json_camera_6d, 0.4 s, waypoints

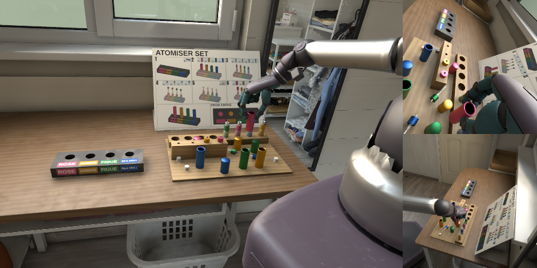R 159 -60 874, -11 87 48, -98 -18 10, 16, tips 14 31 124, 24 64 125, 6 61 124, -10 40 58, -21 40 53. Camera 479, 7 -88 -47
{"arm": {"position": [0.159, -0.060, 0.874], "rotation": [-0.170, 0.457, -0.873, -0.979, -0.176, 0.098], "gripper": 0.016, "thumb": [0.014, 0.031, 0.124], "index": [0.024, 0.064, 0.125], "middle": [0.006, 0.061, 0.124], "ring": [-0.010, 0.040, 0.058], "little": [-0.021, 0.040, 0.053]}}

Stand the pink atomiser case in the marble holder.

{"arm": {"position": [0.053, -0.066, 0.837], "rotation": [-0.308, 0.430, -0.849, -0.946, -0.237, 0.223], "gripper": 0.001, "thumb": [0.017, 0.045, 0.120], "index": [0.023, 0.055, 0.123], "middle": [0.006, 0.058, 0.123], "ring": [-0.010, 0.041, 0.057], "little": [-0.021, 0.041, 0.052]}}
